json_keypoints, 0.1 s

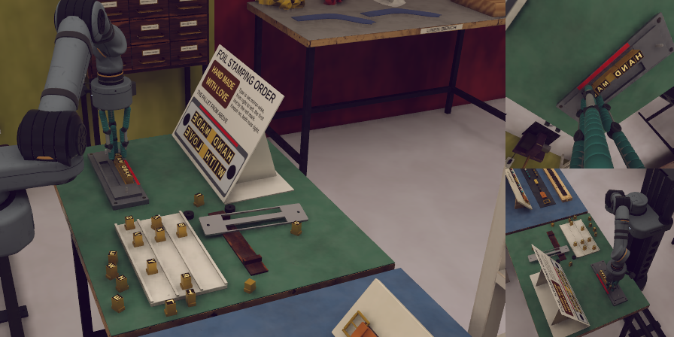R 420 386 40, 0 -1 -100, 0 -100 1, 21. Base. Camera 80 -1230 853, 37 81 -47, 91 -40 2
{"arm": {"points": [419.5, 387.2, 160.3, 419.6, 406.4, 40.1, 419.6, 365.7, 40.5]}, "base": [0.0, 0.0, 0.000]}

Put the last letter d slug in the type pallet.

{"arm": {"points": [419.6, 385.6, 154.6, 419.6, 402.3, 34.5, 419.6, 366.7, 34.8]}, "base": [0.0, 0.2, 0.000]}
